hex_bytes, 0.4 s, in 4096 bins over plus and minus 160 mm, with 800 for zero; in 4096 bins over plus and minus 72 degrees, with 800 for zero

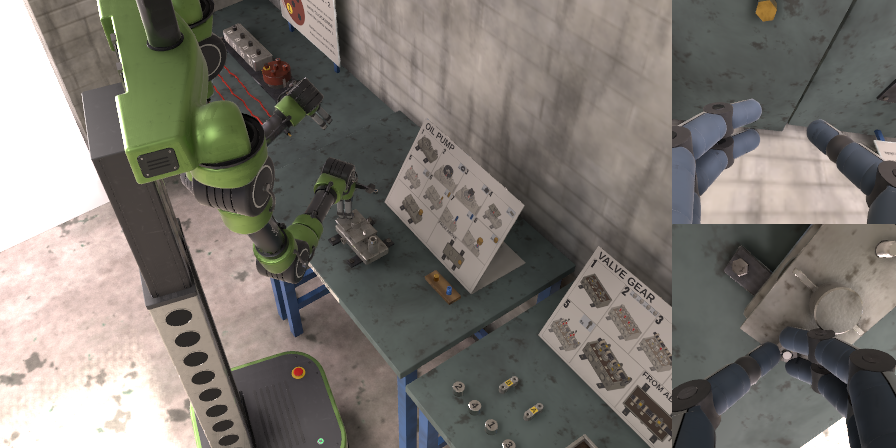R -87 1590 1462, -1 100 0, -20 0 -98, 1, tips 0 -11 145, 12 6 145, -12 8 146. L -162 1434 1701, 28 88 38, -69 -8 72, 32, tips 0 25 145, 12 -24 147, -12 -24 147. Base. Camera 2517, -6 75 66, 100 8 0

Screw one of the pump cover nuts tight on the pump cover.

8058057B58018077CFFFF8007D781280081880F80081780D800800800800800800BEE800800800800800800800800800800800800
